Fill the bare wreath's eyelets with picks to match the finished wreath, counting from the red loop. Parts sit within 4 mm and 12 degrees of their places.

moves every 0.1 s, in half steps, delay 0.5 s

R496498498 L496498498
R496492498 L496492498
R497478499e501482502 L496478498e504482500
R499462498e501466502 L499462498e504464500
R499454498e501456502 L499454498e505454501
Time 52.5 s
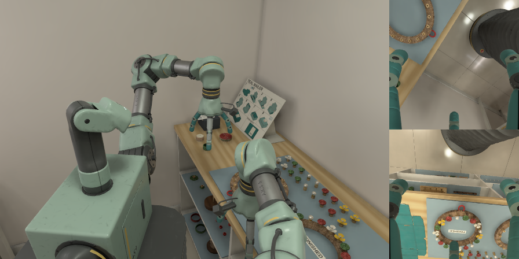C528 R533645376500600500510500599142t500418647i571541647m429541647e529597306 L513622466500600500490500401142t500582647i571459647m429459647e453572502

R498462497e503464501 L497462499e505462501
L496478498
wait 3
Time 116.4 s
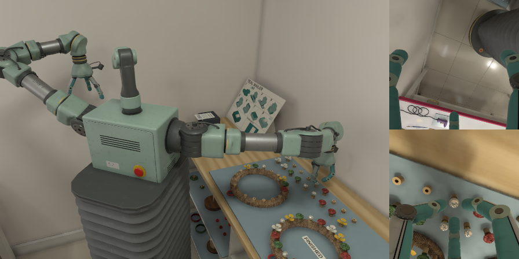C528 R636694492500600500514500401028t500478646i519511646m481511647e590617441 L373615550500600500594500466142t500582647i571459647m429459647e323565501

hold
R497496499e501492509 Le504498502
hold
R498496501
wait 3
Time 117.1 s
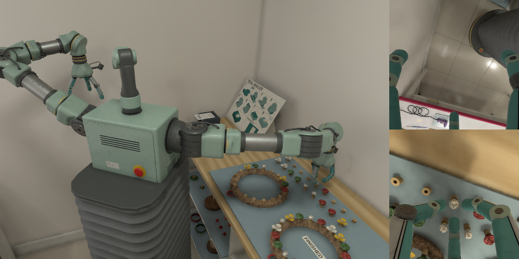C528 R636694492500600500514500401028t500478646i519511646m481511647e590617441 L373615550500600500594500466142t500582647i571459647m429459647e323565501

R498510497
R498524497
R496528498
R497520499
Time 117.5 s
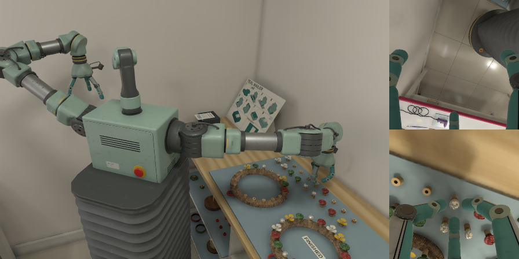C528 R636694492500600500514500401028t500478646i519511646m481511647e590616442 L373615550500600500594500466142t500582647i571459647m429459647e323564501

hold
hold
hold
Rt500503501i497499501m504497500
Rt500504501i496498501m505497500
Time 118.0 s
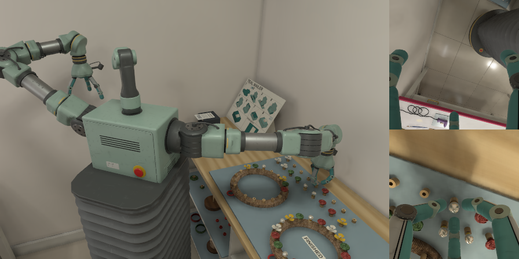C528 R636698492500600500514500401028t500478646i519511646m481511647e590618442 L373615550500600500594500466142t500582647i571459647m429459647e323564501

Rt500504500i496498500
R499498498t500503499m502499499
Rt500504498i495497497m505497497
Rt500503500i497498500m502499500
Rt500502500i497498499m503498499
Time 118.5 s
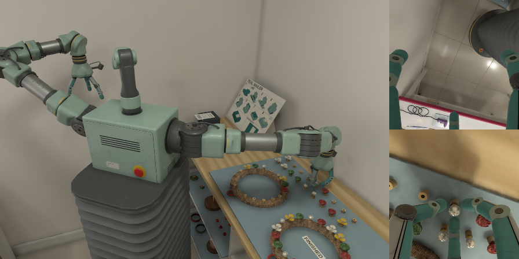C528 R636699492500600500514500401027t500479646i519511646m482511647e590618443 L373615550500600500594500466142t500582647i571459647m429459647e323564501

Rt500504498i494497497m506496497
R497494499
R497484499t500505498i494496497m507496497
R497470499
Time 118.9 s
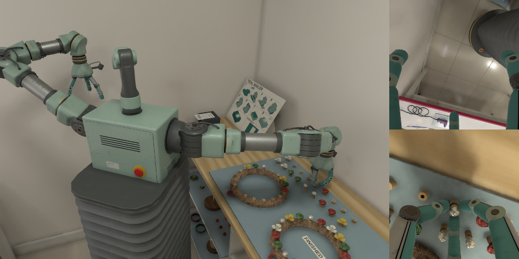C528 R636699492500600500514500401016t500484646i514508646m487508646e590618443 L373615550500600500594500466142t500582647i571459647m429459647e323564501

R496458498
R493452500
R479452504
R459454509
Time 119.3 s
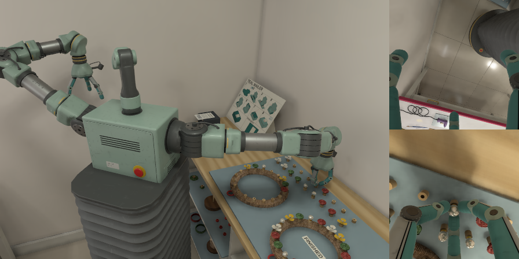C528 R636699492500600500514500401014t500484646i513508646m487507646e590618443 L373615550500600500594500466142t500582647i571459647m429459647e323564501

R432464515
R410476522
R392488526
R384494528
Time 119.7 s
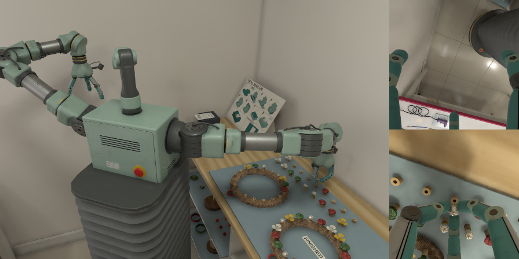C528 R636693492500600500514500401014t500484646i513507646m488507646e590616441 L373615550500600500594500466142t500582647i571459647m429459647e323564501

R381496528
R381498528
R381498528
R382498529
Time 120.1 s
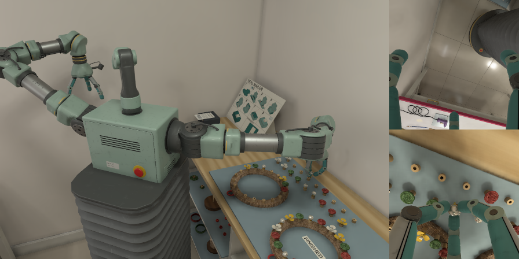C528 R626687495500600500514500401014t500484646i513507646m488507646e590615435 L373615550500600500594500466142t500582647i571459647m429459647e323564501

R382496529
R382498529e504494537
R381498528e500490547
R382498529
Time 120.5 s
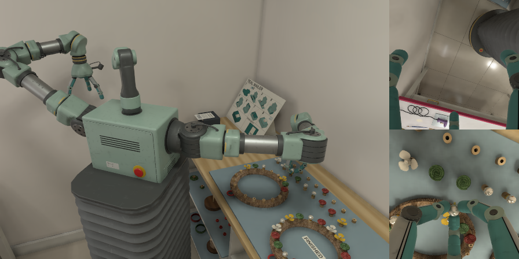C528 R606687500501600500514500401014t500484646i513507646m488507646e589615432 L373615550500600500594500466142t500582647i571459647m429459647e323564501

R386498527
R393496525
R409496520
R428498516
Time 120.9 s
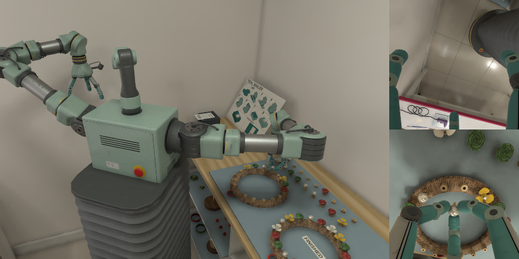C528 R583687506501600500514500401014t500484646i513507646m488507646e590614438 L373615550500600500594500466142t500582647i571459647m429459647e323564501

R448498510
R465498507
R479498504
R488498503
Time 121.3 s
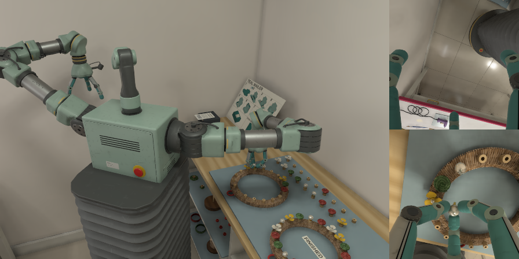C528 R563687511501600500514500401014t500484646i513507646m488507646e590614448 L373615550500600500594500466142t500582647i571459647m429459647e323564501

hold
hold
hold
hold
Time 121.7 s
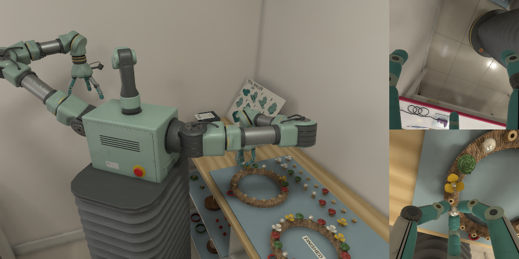C528 R555687513500600500514500401014t500484646i513507646m488507646e590614453 L373615550500600500594500466142t500582647i571459647m429459647e323564501

hold
R501498497
R502498496
hold
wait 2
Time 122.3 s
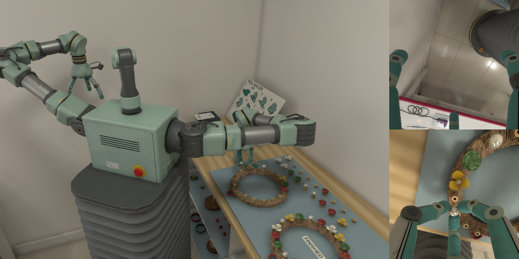C528 R553687513500600500514500401014t500484646i513507646m488507646e590614455 L373615550500600500594500466142t500582647i571459647m429459647e323564501

R499506498
R496516498
R496520498
R497518499
R499514498t500506497i495497498m506496497
R499510498
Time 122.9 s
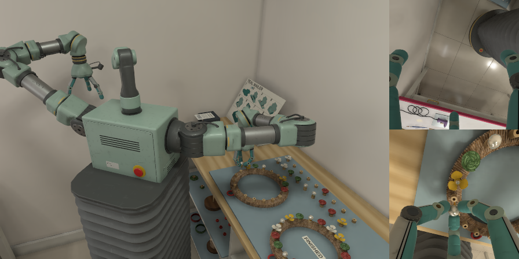C528 R554687513500600500514500401014t500484646i513507646m488507646e590614454 L373615550500600500594500466142t500582647i571459647m429459647e323564501

hold
R499500498
hold
hold
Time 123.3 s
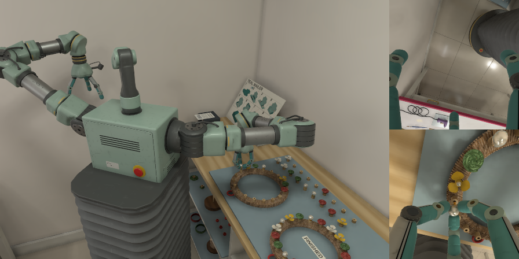C528 R553690513500600500514500401014t500484646i513507646m488507646e590615455 L373615550500600500594500466142t500582647i571459647m429459647e323564501

R501506497
R501512497
R501514497
Rt500504498i496498498m505497497
R499502498t500501499i498499499m502499499
Rt500499500i501500500m499500500
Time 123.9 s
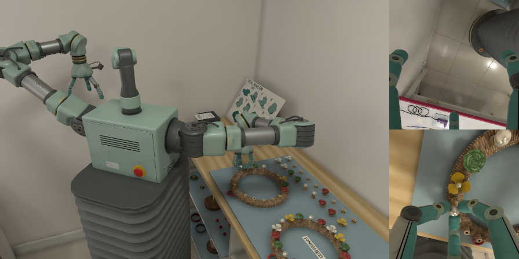C528 R553692513500600500514500401014t500485646i513507646m488507646e590616455 L373615550500600500594500466142t500582647i571459647m429459647e323564501

Rt500498500i502501500m498501500
Rt500497500i503502500m497502500
Rt500496500i504502500m496502500
Rt500497500m496502500
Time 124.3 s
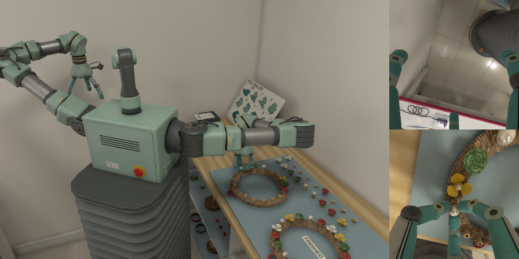C528 R553694513500600500514500401014t500485646i513508646m488507646e590617455 L373615550500600500594500466142t500582647i571459647m429459647e323564501

Rt500498500i502502500m496502500
Rt500499500i501501500
R499488498i501501500
R502476499t500498500
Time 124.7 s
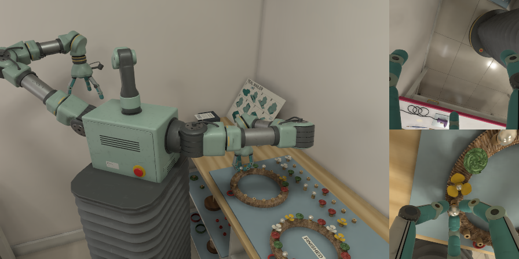C528 R553694513500600500514500401019t500482646i516509646m486508646e590617456 L373615550500600500594500466142t500582647i571459647m429459647e323564501

R512466504
R528464511500498500500
R554474523500496500500
R577484535500494500500i501500500e498482504
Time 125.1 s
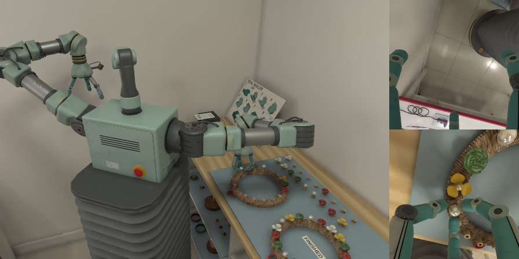C528 R553694513500600500514500401026t500479646i518510646m482510646e590617456 L373615550500600500594500466142t500582647i571459647m429459647e323564501

R594494544500492500500e498488513
R600496549500492500500
R604496552500492500500
R605498551500492500500
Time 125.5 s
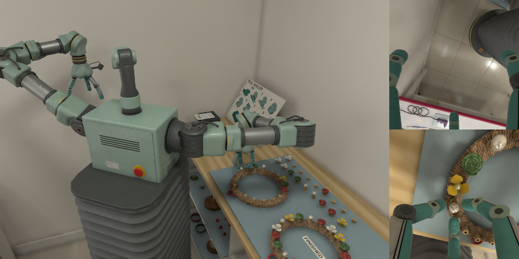C528 R555690514500600500514500401028t500478646i519511646m481511646e590615455 L373615550500600500594500466142t500582647i571459647m429459647e323564501

R605496551501492497500
R603498550501492497500
R599500548501492497500
R592506545502494499500
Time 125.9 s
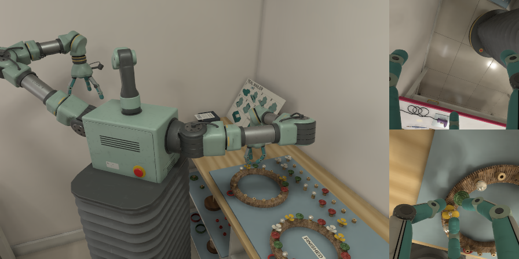C528 R572688522499600500519500402028t500477646i520511646m481511646e590613457 L373615550500600500594500466142t500582647i571459647m429459647e323564501

R577516535502494499500
R558524526502494499500
R535526516502492499500
R519524507502492499500
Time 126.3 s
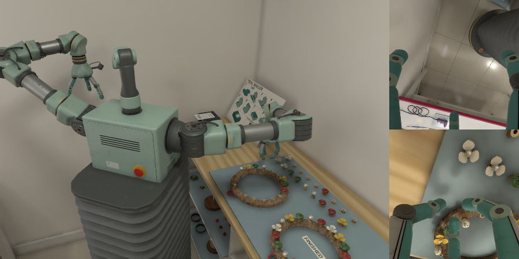C528 R590688532500600500523500403029t500477646i520511646m481511646e588613464 L373615550500600500594500466142t500582647i571459647m429459647e323564501

R508516502
R502508499499496498500
R499502498
hold
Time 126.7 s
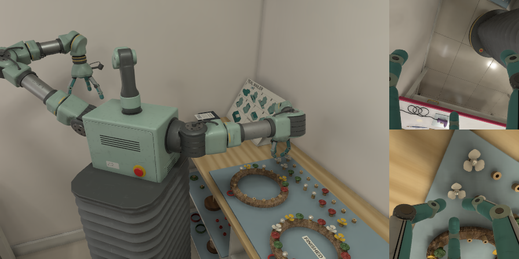C528 R603691538500600500527500404029t500477646i520511646m481511646e587614471 L373615550500600500594500466142t500582647i571459647m429459647e323564501

hold
hold
R498510497
R498524497
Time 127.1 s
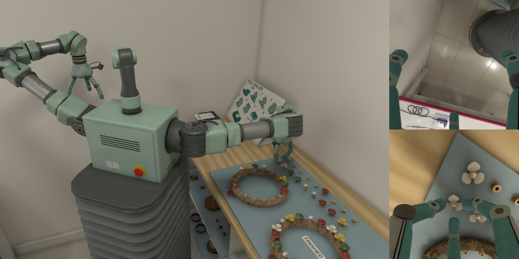C528 R605694539500600500530500405029t500477646i520511646m481511646e586617473 L373615550500600500594500466142t500582647i571459647m429459647e323565501

R498528497
R499522498
hold
hold
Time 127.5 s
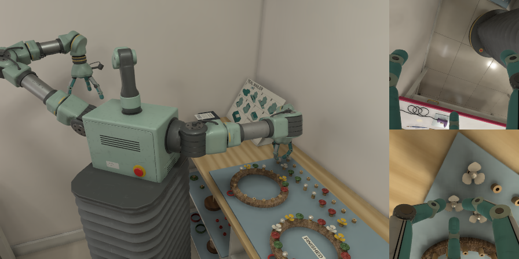C528 R605695539500600500531500405029t500477646i520511646m481511646e586617474 L373615550500600500594500466142t500582647i571459647m429459647e323564501

hold
Rt500503500i497499500m503499500
Ri496498500m503498500
Rt500503500
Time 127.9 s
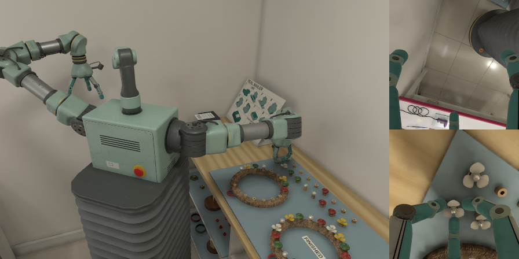C528 R605699539500600500531500405029t500477646i520511646m481511646e586619474 L373615550500600500594500466142t500582647i571459647m429459647e323564501

Rt500504500i497498500m502498500
Rt500502500i496498499m503498499
Rt500504498i494496497m506497497
R499496498
R499484498t500505498i493496497m507496497
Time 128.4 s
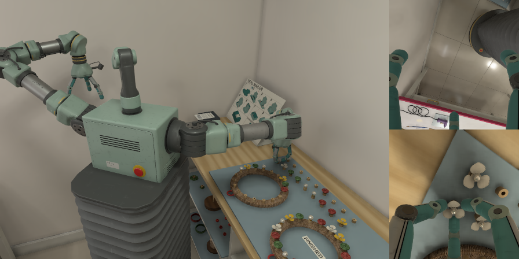C528 R605700539500600500531500405024t500480646i517510646m483510646e586619474 L373615550500600500594500466142t500582647i571459647m429459647e323564501

R499470498
R497458499
R495452496
R488446491i494497497
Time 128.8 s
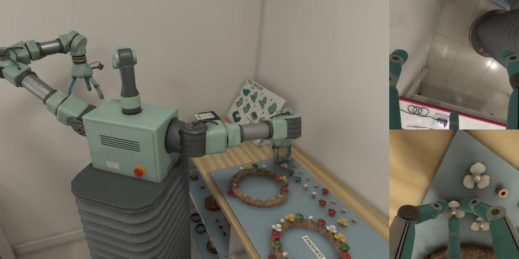C528 R605700539500600500531500405020t500482646i515509646m485509646e586619474 L373615550500600500594500466142t500582647i571459647m429459647e323564501

R474444483
R449452470
R426464456
R412478448
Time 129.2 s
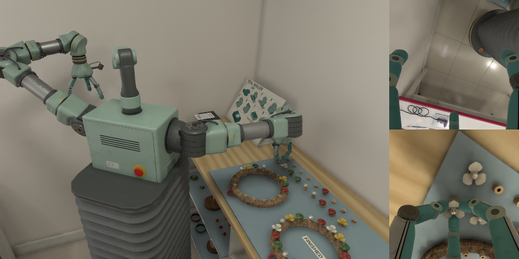C528 R605695539500600500531500405019t500482646i515508646m485508646e586617474 L373615550500600500594500466142t500582647i571459647m429459647e323564501

R406488445
R404496446
R404498446
R405498448
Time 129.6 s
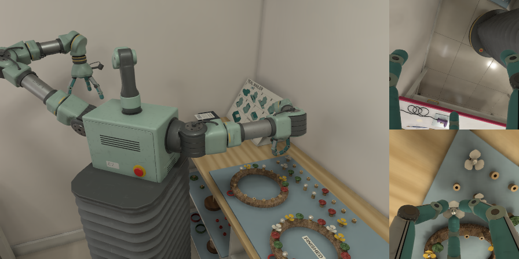C528 R598686535500600500531500405019t500482646i515508646m485508646e588612466 L373615550500600500594500466142t500582647i571459647m429459647e323564501

R404498446e502496473
R404498446
R406498445
R406498445
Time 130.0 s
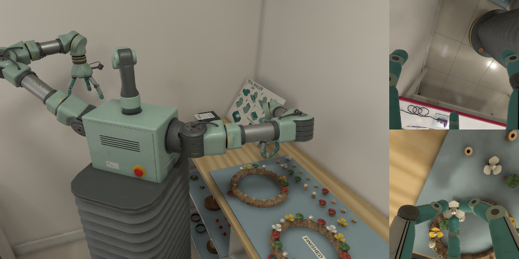C528 R584685526501600500531500405019t500482646i515508646m485508646e589611459 L373615550500600500594500466142t500582647i571459647m429459647e323564501

R410498447
R421500454
R437502461
R456508473
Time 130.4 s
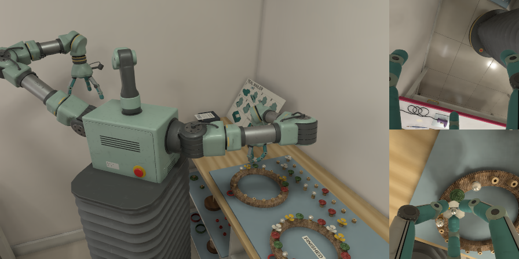C528 R567685517501600500531500405019t500482646i515508646m485508646e590611453 L373615550500600500594500466142t500582647i571459647m429459647e323565501

R472512482
R485512490
hold
hold
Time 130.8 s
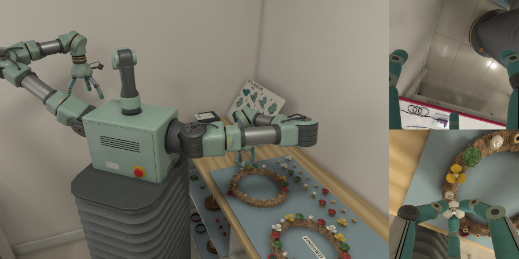C528 R551685508501600500531500405019t500482646i515508646m485508646e590612452 L373615550500600500594500466142t500582647i571459647m429459647e323565501

R499500498
hold
hold
hold
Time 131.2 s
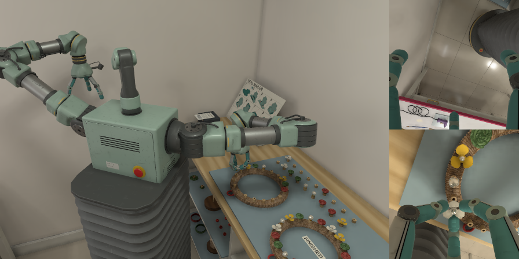C528 R547687506500600500531500405019t500482646i515508646m485508646e590614453 L373615550500600500594500466142t500582647i571459647m429459647e323565501

R501506497
R501514497
R501520497
R500518500
R499514498
R499510498
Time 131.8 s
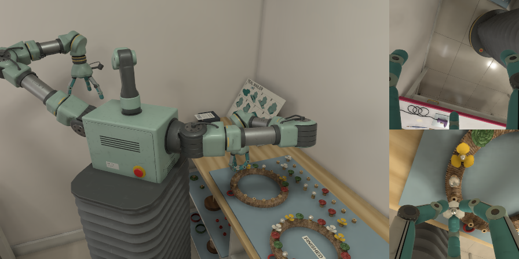C528 R547688506500600500531500405019t500482646i515508646m485508646e590614453 L373615550500600500594500466142t500582647i571459647m429459647e323565501

hold
hold
hold
R501504497
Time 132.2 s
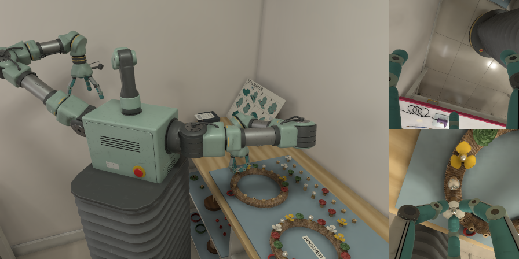C528 R547691506500600499531499405019t500482646i515508646m485508646e590615453 L373615550500600500594500466142t500582647i571459647m429459647e323565501

R501512497
R501514497
Ri496498498m504497498
R500502500t500501500i498499500m501499500
Rt500499500i501500500m499500500
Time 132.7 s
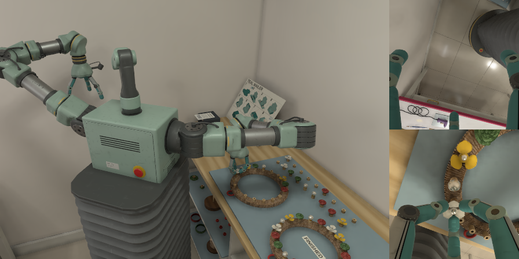C528 R547692506500600500531500405019t500482646i515508646m485508646e590616453 L373615550500600500594500466142t500582647i571459647m429459647e323565501

Rt500498500i502501500m498501500
Rt500497500
Ri502501500m499501500
Rt500499500i502501500m499501500
